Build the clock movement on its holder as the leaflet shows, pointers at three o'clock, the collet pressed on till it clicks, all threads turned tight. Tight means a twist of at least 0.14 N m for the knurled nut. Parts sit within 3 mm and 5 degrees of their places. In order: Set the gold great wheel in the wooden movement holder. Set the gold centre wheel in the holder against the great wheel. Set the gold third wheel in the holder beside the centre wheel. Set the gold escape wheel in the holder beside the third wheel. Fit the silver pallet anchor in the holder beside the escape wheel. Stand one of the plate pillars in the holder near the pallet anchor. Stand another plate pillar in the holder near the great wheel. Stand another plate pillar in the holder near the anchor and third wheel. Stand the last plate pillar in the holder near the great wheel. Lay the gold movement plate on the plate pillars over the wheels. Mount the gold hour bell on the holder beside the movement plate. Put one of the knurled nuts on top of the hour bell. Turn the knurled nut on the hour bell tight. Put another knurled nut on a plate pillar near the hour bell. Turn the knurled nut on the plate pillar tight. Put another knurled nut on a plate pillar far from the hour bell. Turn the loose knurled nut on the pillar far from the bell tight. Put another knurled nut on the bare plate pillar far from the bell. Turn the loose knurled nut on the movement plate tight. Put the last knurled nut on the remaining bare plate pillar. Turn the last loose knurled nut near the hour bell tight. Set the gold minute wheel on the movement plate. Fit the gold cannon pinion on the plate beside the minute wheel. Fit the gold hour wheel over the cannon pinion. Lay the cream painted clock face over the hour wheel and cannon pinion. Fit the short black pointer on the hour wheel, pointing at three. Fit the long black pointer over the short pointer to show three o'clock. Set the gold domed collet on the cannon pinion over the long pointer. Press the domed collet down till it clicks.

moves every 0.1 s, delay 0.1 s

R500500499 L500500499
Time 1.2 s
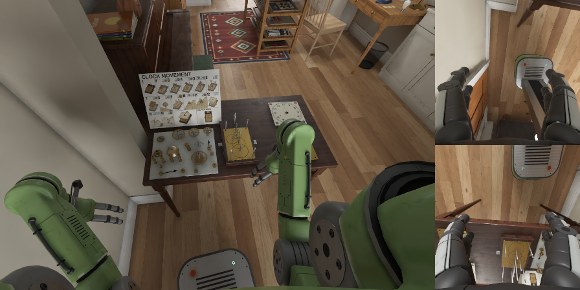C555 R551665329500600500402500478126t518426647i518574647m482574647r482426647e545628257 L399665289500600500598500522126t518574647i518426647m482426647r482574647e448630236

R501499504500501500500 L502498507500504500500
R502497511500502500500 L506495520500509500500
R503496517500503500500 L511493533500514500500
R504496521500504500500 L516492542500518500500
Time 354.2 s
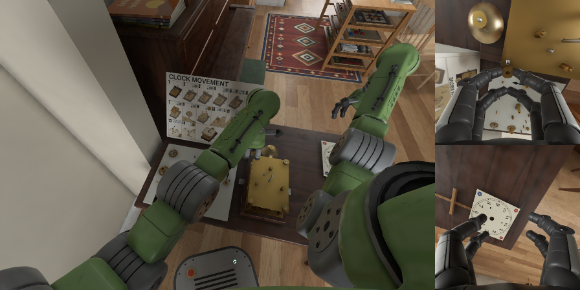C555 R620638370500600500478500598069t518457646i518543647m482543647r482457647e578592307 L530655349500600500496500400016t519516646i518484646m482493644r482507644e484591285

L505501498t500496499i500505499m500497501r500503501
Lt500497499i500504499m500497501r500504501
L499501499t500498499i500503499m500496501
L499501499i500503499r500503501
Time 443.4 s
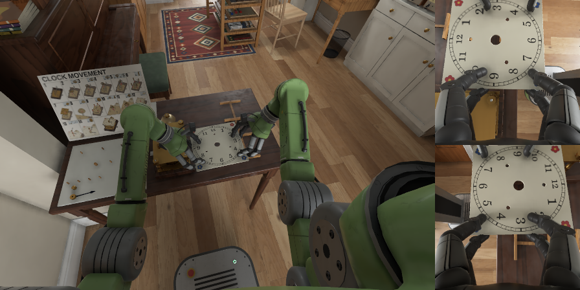C555 R520647353450586488477500597069t518457647i518542646m482543646r482457646e547606285 L479647343551585512523500403069t519542646i518457647m482457647r482543646e448612261

hold
Ri500500501m500501501r500501501 Lt499501500
R495498498
Lr500500501
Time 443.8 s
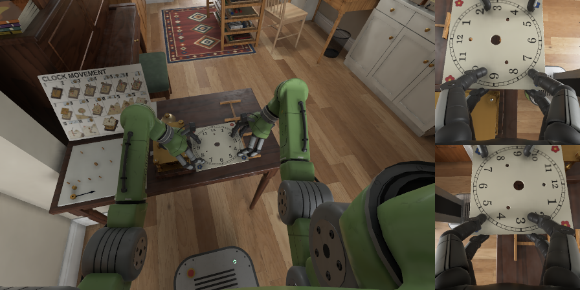C555 R520647353450586488477501597069t518457647i518542646m482543646r482457647e546606284 L479647343550586512523500403069t518542646i518457647m482457647r482543646e448612260

hold
Lt500501501i500501500
hold
Lm500500499
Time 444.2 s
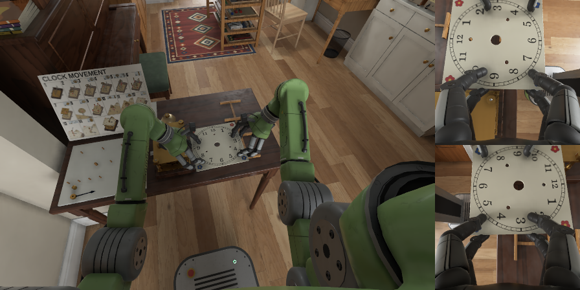C555 R520647353450586488477500597069t518457647i518542647m482543647r482457647e547606284 L479647343551585512523500403069t518542646i518457647m482457647r482543647e448612261

Lr500499500
Ri500501501
R491498507 L502497508
R485498520 L497497522
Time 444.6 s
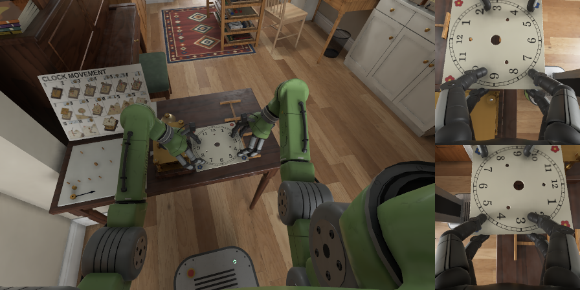C555 R520647353450586488477500597069t518457647i518542647m482543647r482457647e546606284 L479647343551585511523499403069t518542647i518457646m482458646r482543647e448612261

R480499532500500501500i500501500r500500499 L492498535501502499500t500502500
R477499539 L489498542m500500501
R477498538 L490497540
R479497531t500501499 L493496534502502500500m500499501
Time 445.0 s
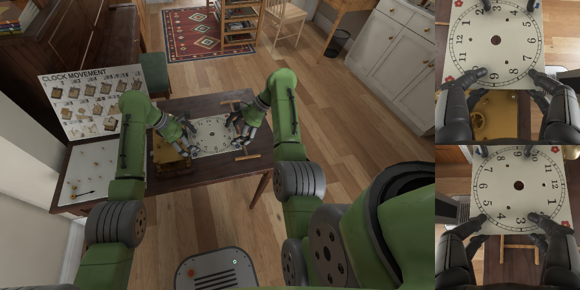C555 R514647367449585487478501597069t518457647i518543647m482543647r482457646e545605296 L473648358551585510522498402070t518543647i518457646m482457646r482543647e446609273

R484496518502500500500 L498496521t501501500
R489496505e496506508 L503495507e500496510
Rr500499501
Rt500500501 Lt500501500i500501500
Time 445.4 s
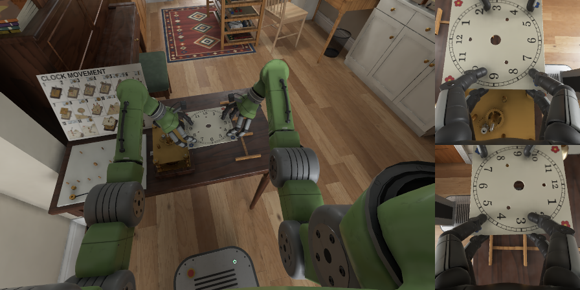C555 R511646374450586489479500598069t518458646i518543646m482543647r482458646e544603304 L470646365551585510521499402070t519543647i518457646m482457647r482543647e444604282

Lr500499499
hold
Ri500501500 Li500501501
L506498500t499501500
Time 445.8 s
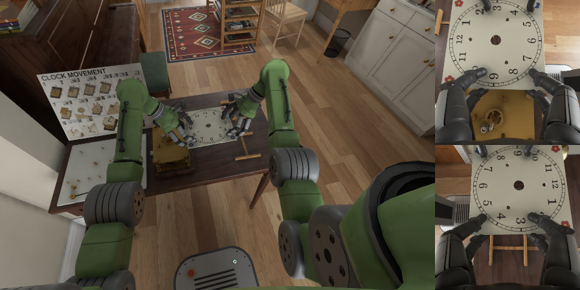C555 R511646374450586489479500598069t519458647i518542647m482543647r482457647e544603305 L470646365551585511521500402071t519543646i518457646m482457647r482542646e444604282

hold
Ri500502501 Lm500501500r500500501
R484498496m500500499 L498498497t499500501
R472499494 L486498496
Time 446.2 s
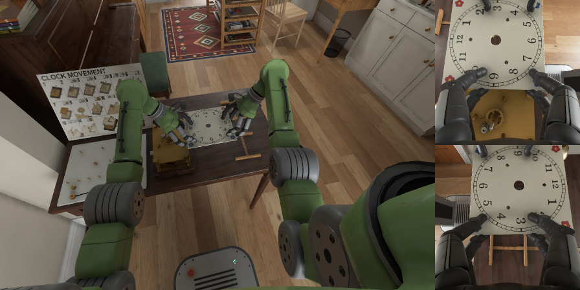C555 R511646374450586489479500598069t519458647i518543647m482543647r482457647e544603305 L470646365551585511521500402071t519544646i518457647m482457647r482543646e444605282

R463499491501499501500 L476498494
R459498490t499499500 L472498493t499500500m500501499
R457498489 L471499493
R457498490501499501500m500500501 L471498493502501500500
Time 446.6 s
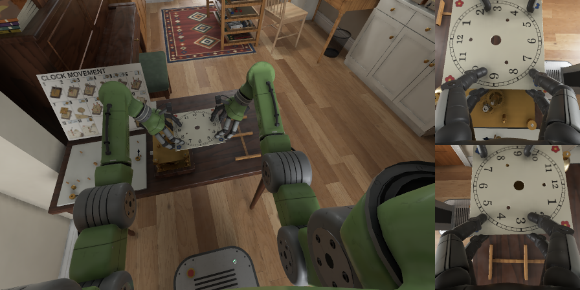C555 R498646372450586489479500598069t518458647i518543647m482543646r482457647e540605303 L457647363551585511521500402071t518544647i518457647m482457646r482543647e440604280

R458498490501499502500i500502500r500500499 L471498493t499499500
R458499489 L471499493
R458498489 L471499494
R458498490t500499500 L471499494501501501500m500500501
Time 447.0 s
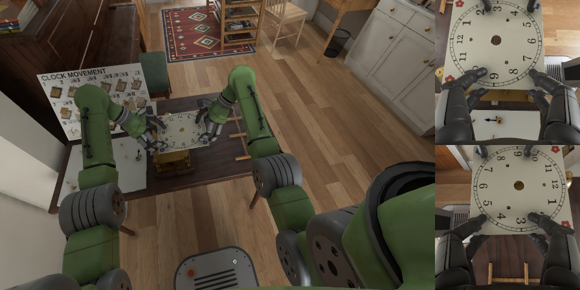C555 R483647369449585490479499598069t518458646i518543646m482543647r482457646e534606301 L442647360551585512521501402071t518544647i518457647m482457646r482543647e434603279

R462498490 L475498494t500498500
R467498491 L481499495
R477498493r500499501 L491500497t500498499
R487500495501499502500t500498501 L500501500
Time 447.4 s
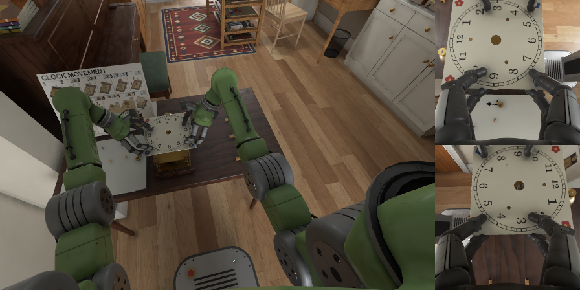C555 R471647366449585490479499598069t518458646i518543646m482543647r482458646e529606300 L430647357551585512521501402071t518544647i518457647m482457647r482543647e430602279

R493500497 L506501501
Rm500499500 Li500499500
hold
hold
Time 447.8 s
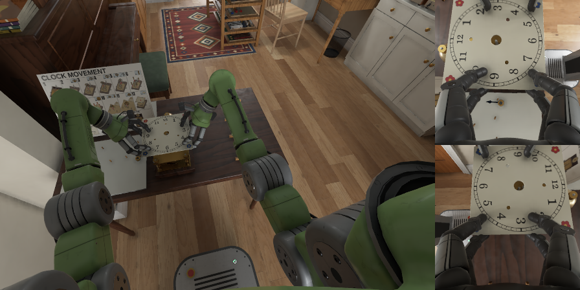C555 R470648366448585490479499598070t518457647i518543647m482543647r482457647e528607300 L429648357550586512521502402069t518542646i518458647m482457647r482543647e429602279

R495498498t500498500 L508499501
R495500499501498501500 L509500501500500500500t500500501
R495504499i500501501 L509504501r500500499
R495508498 L508509501
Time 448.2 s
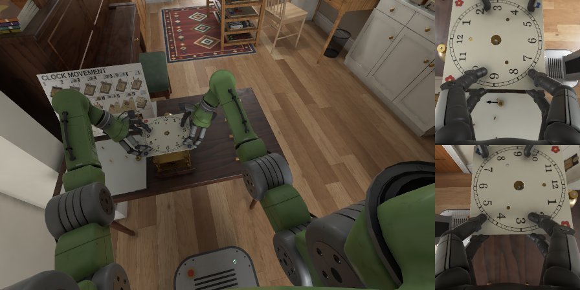C555 R470649366449585490478499598070t518457647i518543646m482543647r482457647e529607301 L429649357550586512521501402069t518542646i518457646m482457647r482543647e429603279

R494510497 L508511501
R494510497r500500499 L507511501
R494507497t500499499 L507508501t500501500
R494504497i500501500 L507504501
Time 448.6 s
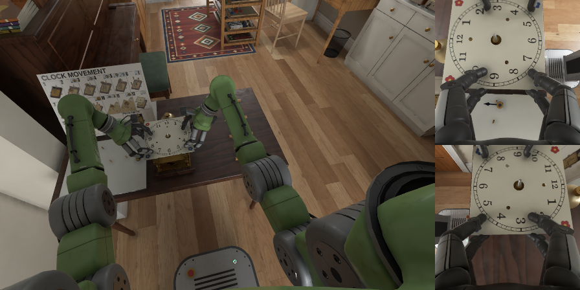C555 R470654366448585490478499598070t518457647i518543647m482543647r482457647e529609300 L429654357550586512522501402069t518542647i518457646m482457647r482543646e429605279

R494502497 L508502501m500500499r500499500
R494501497t500499500 L508502501
R494500497 L507502501i500498500r500499501
R494500497 L507502501m500499500
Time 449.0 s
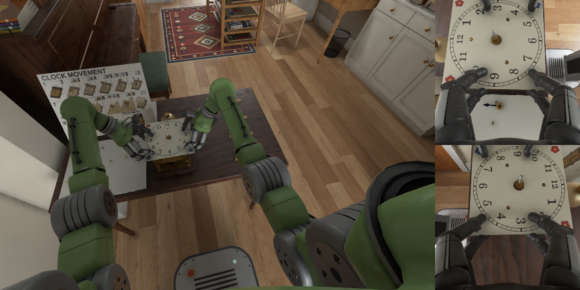C555 R470656366448585490479499598071t519457646i518543647m482543647r482457646e529610300 L429656357550586512522501402069t519542646i518458646m482458646r482543646e429606279

Rr500500501
Rt500500501
Rm500501500
R493498498 Lt499501501m500499501
Li500498501
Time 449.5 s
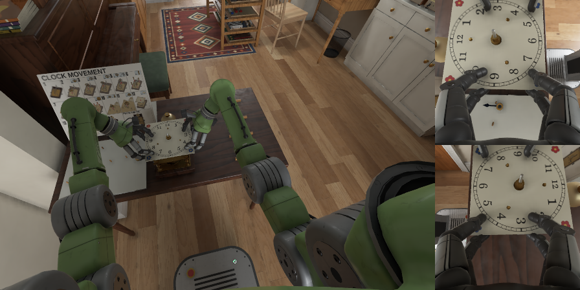C555 R470656366448585490479498598071t519457647i518543647m482543647r482457647e529610300 L429656358550586512521501402069t519542646i518458646m482458646r482543647e429606279

hold
R494498497i500500501m500500499 Lt500502500i500498501
R496499498m500500499 L505500500m500499500
R500499499500499500500m500500501 L501500499500500501500
R504498500500500499500m500500501 L497498498
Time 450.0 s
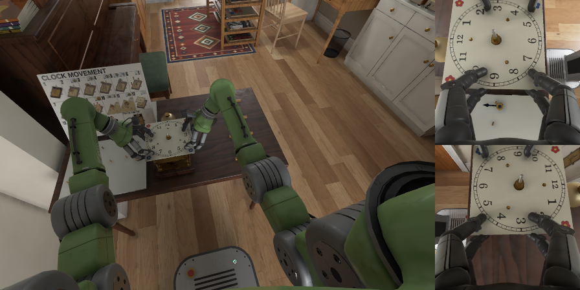C555 R470656367448585490478498598071t519457647i518543647m482543646r482457647e529610300 L429656358550586512522501402069t519542647i518458647m482457647r482543647e429606279

R509495502 L492495497i500498500
R509484502i500499500e502497504 L492484497
R507472501t500501500 L494472497t500499500i500501500e496492502
R509466500 L494466497m500501500
